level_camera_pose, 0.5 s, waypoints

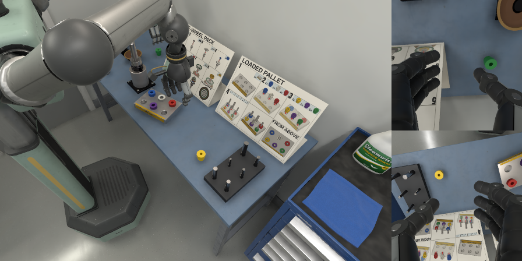R -56 538 579, 0 100 -1, -58 1 81, 50, tips 0 -35 145, 23 33 146, 0 33 147, -23 33 146. L -229 680 1198, -1 100 0, -53 0 85, 48, tips 0 34 145, 23 -32 146, 0 -32 146, -23 -33 146. Base. Camera 1667, 0 78 62, 100 0 0
R486634395500600499442501581050t500500500i500500500m500500500r500500500 L443670549499600500447500585048t500500500i500500500m500500500r500500500 B500500500

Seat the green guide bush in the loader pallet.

R486634395500600499442501581049 L439697581499600500436500577049
